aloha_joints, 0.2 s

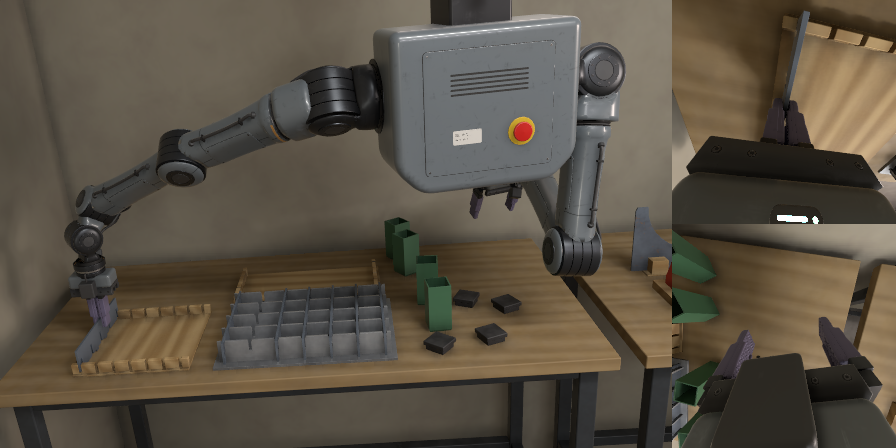R joints -14 -8 4 132 -24 -93 8, 408 -210 169, 43 4 -90, 15 -99 2, 94. L joints 58 61 -109 20 -53 35 -126, 325 782 50, 0 0 -100, -18 -98 0, 8. Torso joints 567. Base. Camera -1113 415 742, 93 -13 -34, -17 -98 -8
[1.015, 1.068, -1.901, 0.351, -0.931, 0.618, -2.204, 0.09, -0.242, -0.134, 0.064, 2.311, -0.417, -1.622, 0.140, 1.00, 0.567, 0.000, 0.000, 0.000]

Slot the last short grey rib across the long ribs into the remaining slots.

[1.015, 1.068, -1.900, 0.351, -0.931, 0.618, -2.205, 0.00, -0.242, -0.134, 0.064, 2.311, -0.417, -1.622, 0.140, 1.00, 0.567, 0.000, 0.000, 0.000]
